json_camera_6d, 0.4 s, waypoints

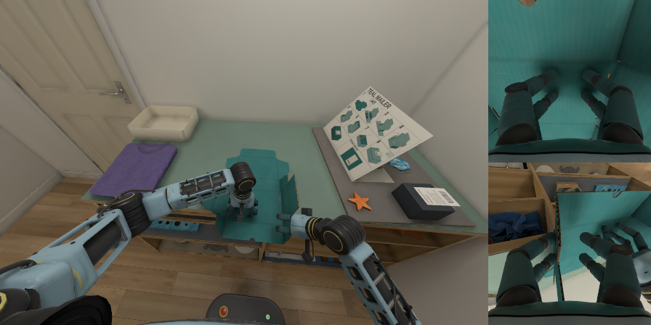R 141 210 567, -37 22 90, -92 -21 -32, 32, tips 19 -26 131, 19 22 130, -19 23 130, -19 -29 131. L -5 191 643, 0 68 73, -100 -7 6, 35, tips 19 26 131, 19 -25 131, -19 -26 131, -19 26 131. Base. Camera 616, 0 -69 -73
{"right": {"position": [0.141, 0.210, 0.567], "rotation": [-0.118, 0.953, -0.279, -0.923, -0.209, -0.323], "gripper": 0.032, "thumb": [0.019, -0.026, 0.131], "index": [0.019, 0.022, 0.130], "middle": [-0.019, 0.023, 0.130], "ring": [-0.019, -0.029, 0.131]}, "left": {"position": [-0.005, 0.191, 0.643], "rotation": [-0.092, 0.731, -0.676, -0.996, -0.067, 0.063], "gripper": 0.035, "thumb": [0.019, 0.026, 0.131], "index": [0.019, -0.025, 0.131], "middle": [-0.019, -0.026, 0.131], "ring": [-0.019, 0.026, 0.131]}, "base": [0.000, 0.000, 0.000]}

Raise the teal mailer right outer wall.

{"right": {"position": [0.137, 0.209, 0.567], "rotation": [-0.082, 0.955, -0.284, -0.935, -0.173, -0.311], "gripper": 0.011, "thumb": [0.019, -0.016, 0.129], "index": [0.019, 0.012, 0.128], "middle": [-0.019, 0.012, 0.127], "ring": [-0.019, -0.016, 0.129]}, "left": {"position": [-0.006, 0.198, 0.650], "rotation": [-0.093, 0.726, -0.681, -0.996, -0.064, 0.067], "gripper": 0.039, "thumb": [0.019, 0.026, 0.131], "index": [0.019, -0.029, 0.132], "middle": [-0.019, -0.029, 0.132], "ring": [-0.019, 0.026, 0.131]}, "base": [0.000, 0.000, 0.000]}
